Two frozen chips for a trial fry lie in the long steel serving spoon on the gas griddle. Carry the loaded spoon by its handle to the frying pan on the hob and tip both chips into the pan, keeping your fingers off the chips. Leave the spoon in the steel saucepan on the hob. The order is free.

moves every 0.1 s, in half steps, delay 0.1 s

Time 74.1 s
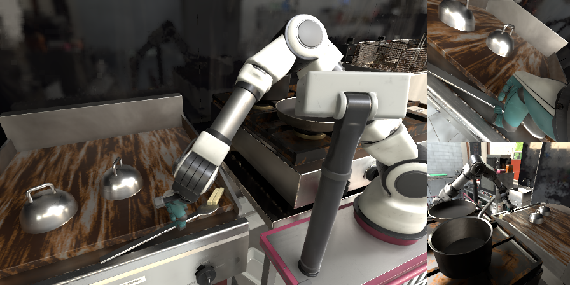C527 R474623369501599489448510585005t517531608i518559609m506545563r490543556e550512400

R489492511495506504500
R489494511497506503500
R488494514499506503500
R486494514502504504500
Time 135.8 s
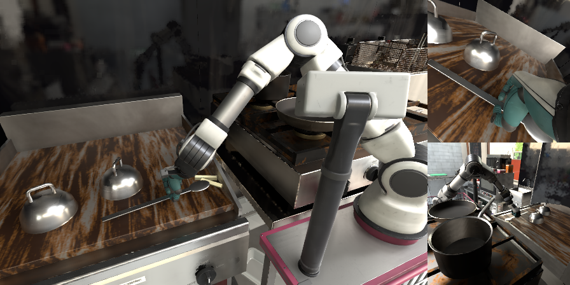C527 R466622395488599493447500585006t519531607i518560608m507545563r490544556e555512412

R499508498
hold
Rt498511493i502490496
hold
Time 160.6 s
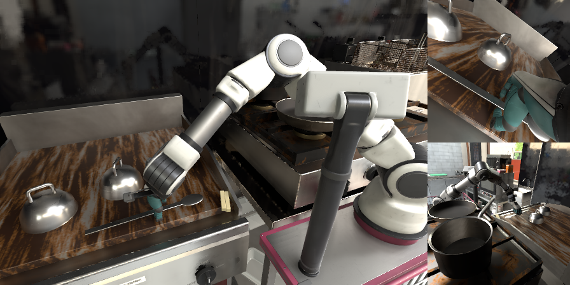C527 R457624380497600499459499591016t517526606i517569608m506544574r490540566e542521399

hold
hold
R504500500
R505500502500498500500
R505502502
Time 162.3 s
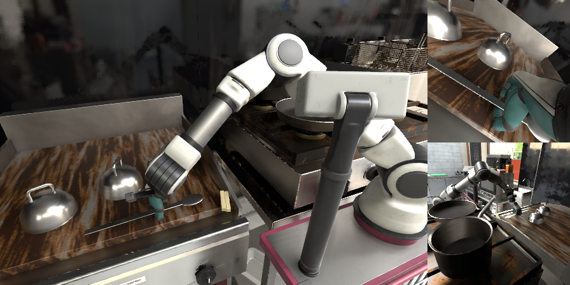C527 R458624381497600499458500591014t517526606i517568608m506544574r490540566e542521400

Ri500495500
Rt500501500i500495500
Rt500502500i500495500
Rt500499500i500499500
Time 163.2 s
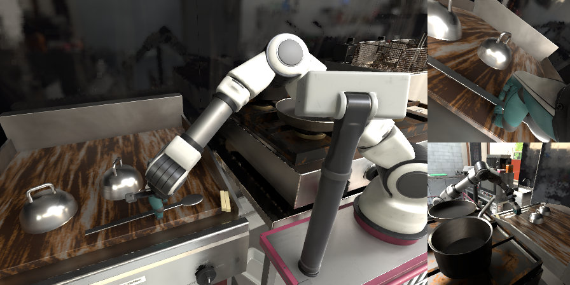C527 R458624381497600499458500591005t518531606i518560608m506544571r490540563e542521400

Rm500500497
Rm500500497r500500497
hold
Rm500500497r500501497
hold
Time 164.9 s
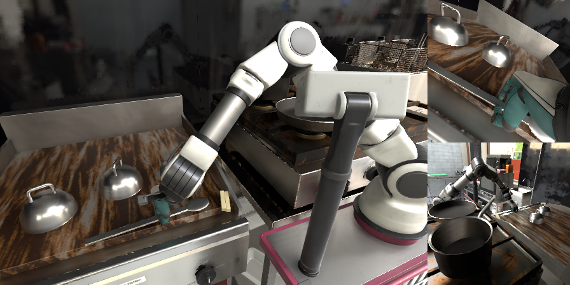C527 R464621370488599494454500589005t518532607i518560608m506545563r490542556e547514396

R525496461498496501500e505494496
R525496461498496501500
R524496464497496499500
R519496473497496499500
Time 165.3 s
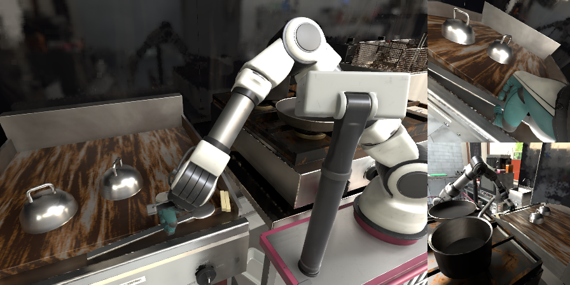C527 R468621363488599492451501587005t518532607i518559608m506545563r490542556e548513395

R514498481
R507496491498498501500
hold
R502496499
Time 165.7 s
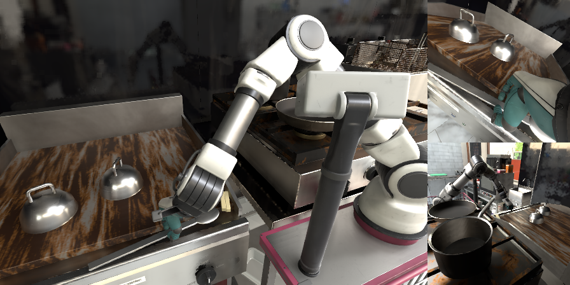C527 R471621359488599491450502586005t518532607i519559607m506545563r490542556e548512394

Rt501510494i501492497r500501500
R502498499
R503500501496500502500
R502502506493502503500
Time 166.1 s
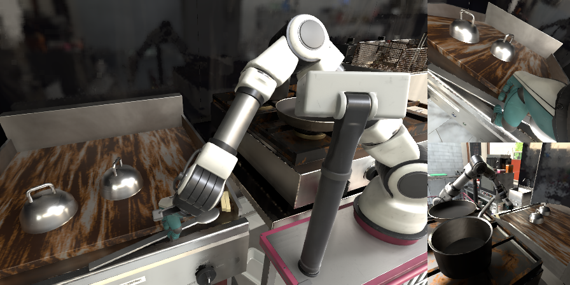C527 R471621359488599490449502586005t518532607i518559608m506545563r490543556e548512394

R504504509489504505500
R505506511484502504500
R505508511484502504500
R508508508488502503500
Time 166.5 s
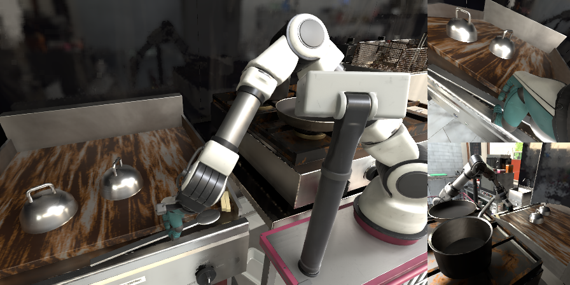C527 R471622361486597483451508587005t518532607i518559608m506545563r490543556e550511398

R508510503492500501500
R508510503494500500500
R505508502496500500500
R504504500
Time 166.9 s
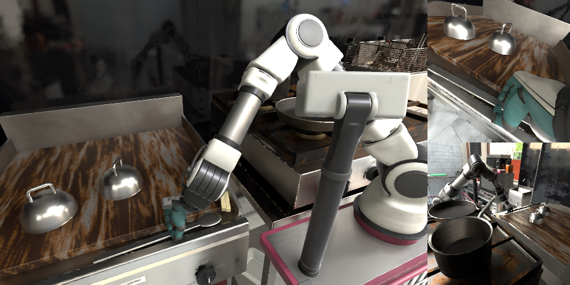C527 R473625362484596476451514586005t518532607i518559608m506545563r490543556e551512401

hold
R503500501
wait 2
R503500501498500501500
R504500500499498503500
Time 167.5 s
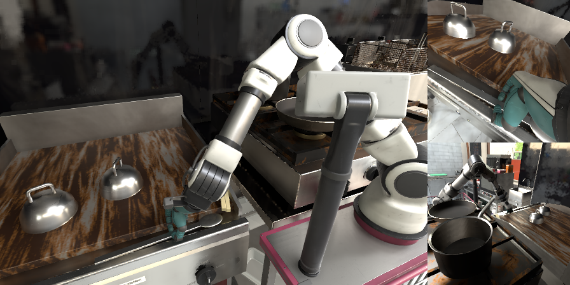C527 R473626362484596475451514586005t518532607i518559609m506545563r490543556e551512401

R508498499500496504500
R512498497498494505500
R514498498
R516498502499498503500
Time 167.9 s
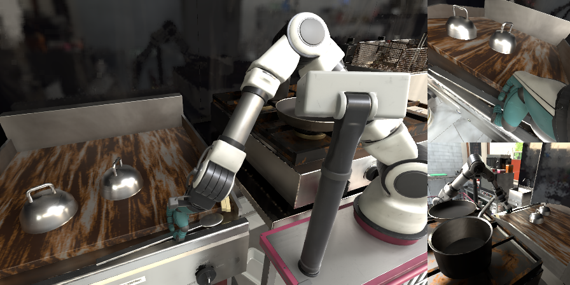C527 R474626362482595474448513584005t519532607i518560609m506545563r490543556e552511401

R517498504
R516496506
R513496505
R510498502502500499500
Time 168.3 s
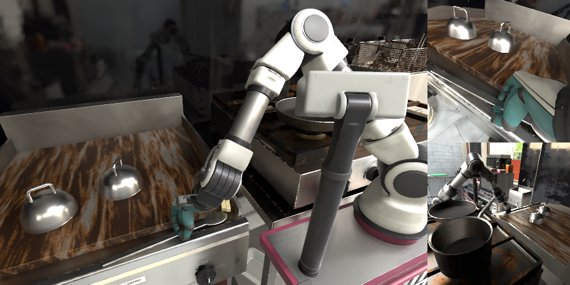C527 R477626363481595474447513584005t519532607i518560609m506545563r490543556e555508402

R504498500506500498500
R503496497507500495500i502490494
R500494496512502493500
R500494496518502492500
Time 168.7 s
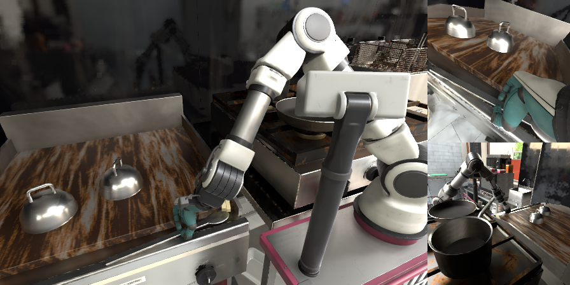C527 R478626363483596476447512584005t519532607i518560609m506545563r490543556e554508401

R500494496520502492500
R501494497518502490500
R501494497518502490500
R500492496520502492500
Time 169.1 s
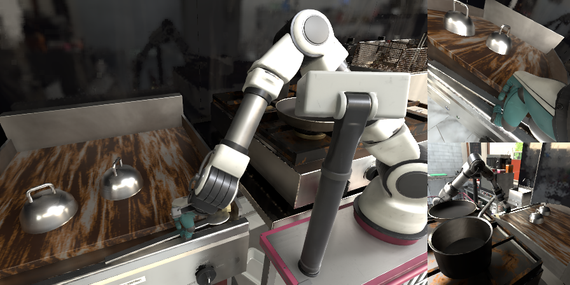C527 R478625363489599489449504586005t519532607i518560609m506545563r490543556e551510396

R500494496517502493500
R501496497511502495500
R502498499506500498500
hold
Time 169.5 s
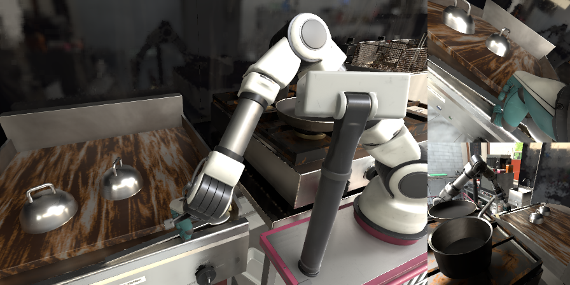C527 R478625363494600500450497587005t519532607i518560609m506545563r490543556e548511391

hold
hold
R501496497496500502500
R501498497493498503500
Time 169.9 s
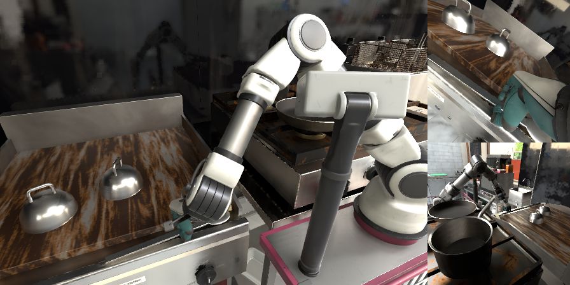C527 R478625363495600501450497587005t519532607i518560609m506545563r490543556e548512391

R501500497487496505500e508498525
R501502497483496507500t499510494
R506500500485496506500
R510498502489496505500
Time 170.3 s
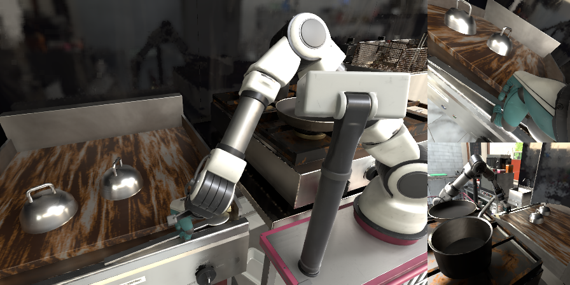C527 R478625362491599491448503585005t519532607i518560609m506545563r490543556e550510396

R516498506490496502500
R518498506493496503500
R520498507494496502500
R519498505496498502500
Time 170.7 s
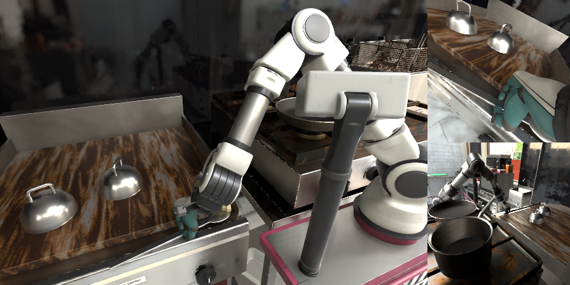C527 R481625363489598485446507584005t518532607i518560609m506545563r490543556e553509399

R516498506
R512498504499500503500
hold
hold
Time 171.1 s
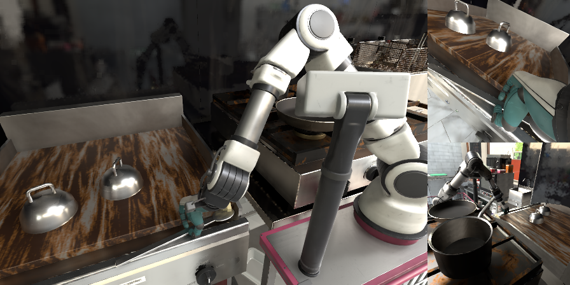C527 R484626364488598483445508583005t518532607i518560609m506545563r490543556e555507400

hold
R501496497504500498500
R501496497509500496500
R500494496513500495500
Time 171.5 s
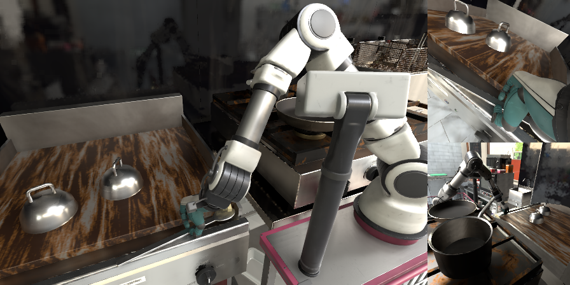C527 R484625364489598485445507583005t518532607i518560609m506545563r490543556e556507399

R499492498516500491500
R500492496518498490500
R500492496518500492500
R501494497515500494500t499509495i502489493
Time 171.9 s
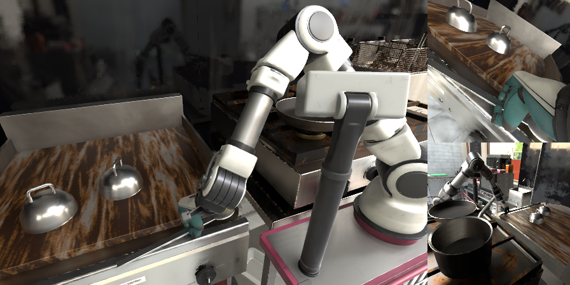C527 R484625364495600496445501583005t518532607i518560609m506545563r490543556e553508396

R499494498511500495500
hold
hold
hold
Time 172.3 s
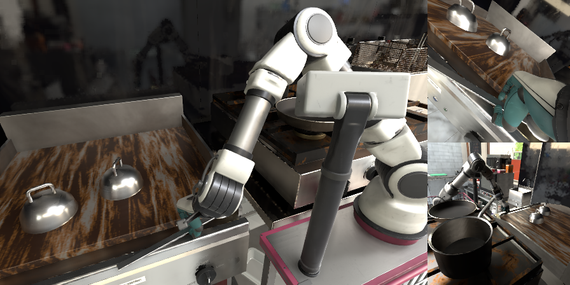C527 R484624364497600502445497583005t517532607i518560609m506545563r490543556e551509392

hold
R497496499
R494496500
R487496501499500503500
R481494501
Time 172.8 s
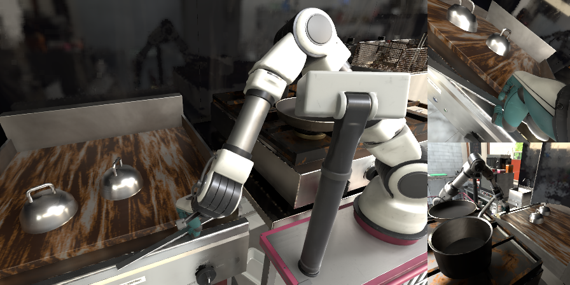C527 R483624365497600502445497583005t517532607i518560609m506545563r490543556e551509393

R477492501497500503500
R477494501497498503500
R477494503498498505500
R476494506498500505500
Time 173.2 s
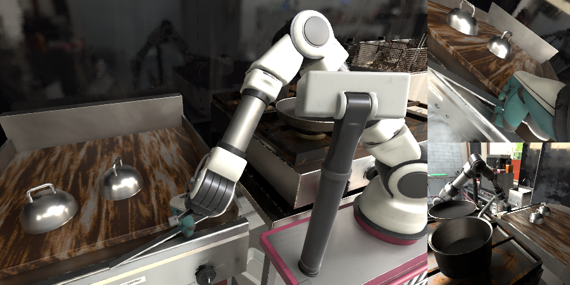C527 R478624365495600500444497583005t517532607i518560609m506545563r490543556e550510393

R477492507498500505500
R478492509498500505500
R480492510495498504500
R482494510495498504500
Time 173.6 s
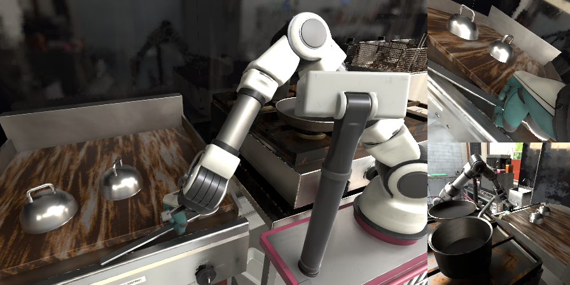C527 R472623367491600498444497583005t517532607i518560609m506545563r490543556e550511395

R486494508e497506514
R491494504499500503500
hold
R500496500t501508496
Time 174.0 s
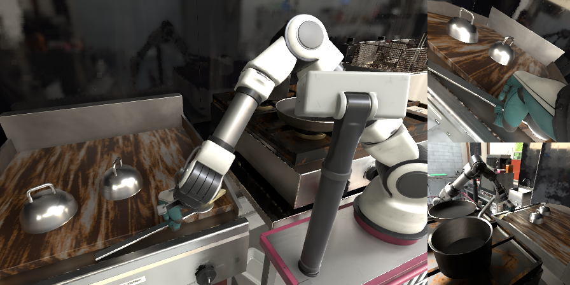C527 R469622369490599496444497583005t517532607i518561609m506545563r490543556e549512397

hold
hold
hold
hold
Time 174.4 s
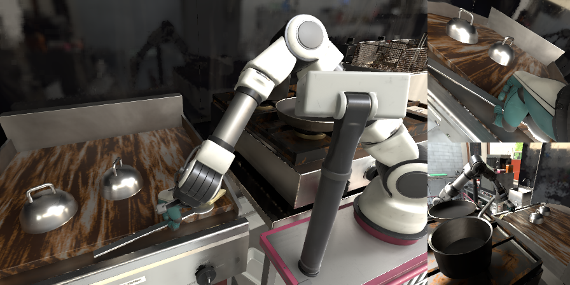C527 R469622369489599496444497583006t518532607i518560608m506545563r490543556e549512397

hold
R499496503
R499496507501502502500
R497496514499504503500
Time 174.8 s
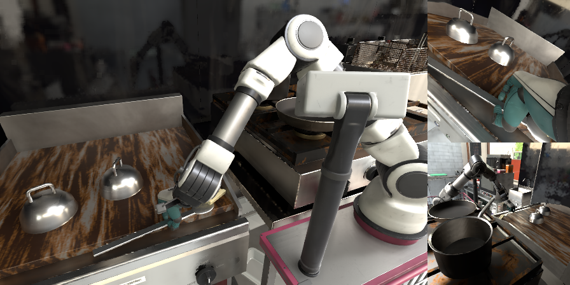C527 R469622369489599496444497583006t518532607i518560608m506545563r490543556e549512397

R497494519499506503500
R496494521499506503500
R495494519499504503500
R498496520500504504500
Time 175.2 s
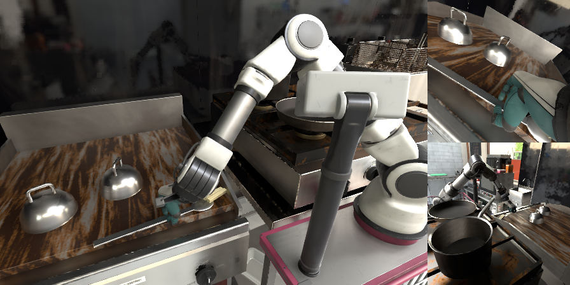C527 R468622374487599496447497585006t518532607i518560608m506545563r490543556e550512398

R500494520500504504500
R502494521500504504500
R502494521
R504496516501502502500
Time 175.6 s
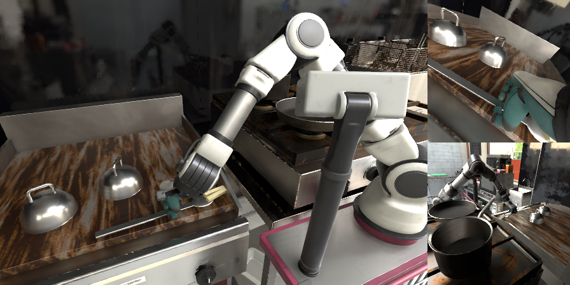C527 R467621378484599496450496586006t518532607i518560608m506545563r490543556e551511400

R503496512501502502500
R503496507
hold
hold
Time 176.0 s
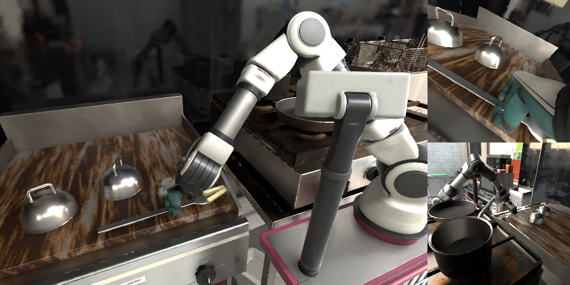C527 R468621381483599496450495587006t518532607i518560608m506545563r490543556e552510401

hold
R503496503
R504496509
R506498515500498500500
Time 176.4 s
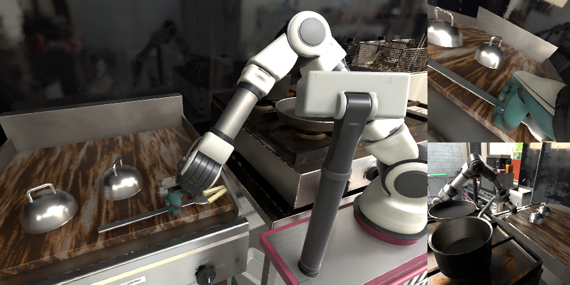C527 R468621381483599496450495587006t518532607i518560608m506545563r490543556e552510401

R508498518497498499500
R510498520
R512496519
R512498514502500499500
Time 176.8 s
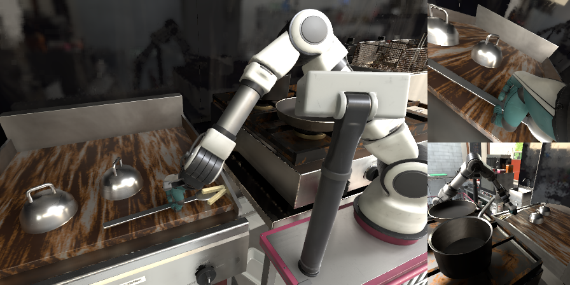C527 R469621385484599495450496586006t518532607i518560608m506545563r490543556e554509403

R511498511
hold
R503496501
hold
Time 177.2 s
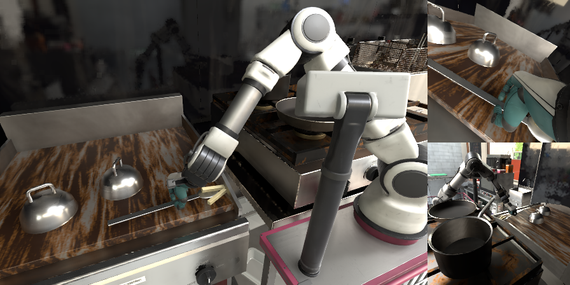C527 R471621387484599496450496586006t518532607i518560608m506545563r490543556e556508404

hold
Rt500510494
R502496499499500498500
R504498500
R506498504497502497500
